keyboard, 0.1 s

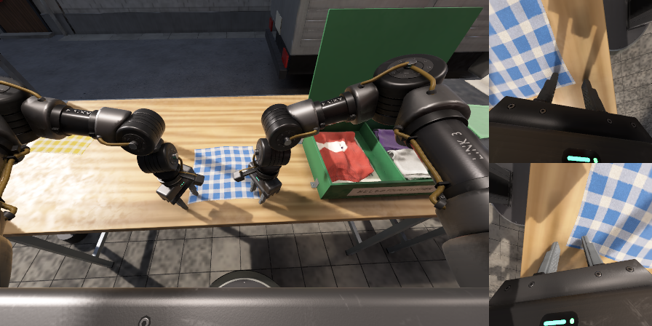R 45 555 297, -13 99 -5, -54 -3 84, 43. L -184 555 278, 14 99 -5, -47 2 -88, 46. Base. Head 0 52. Camera 1376, 0 79 61, 100 0 0

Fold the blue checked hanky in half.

R> d1 f3 w1 L> a1 f4 w1
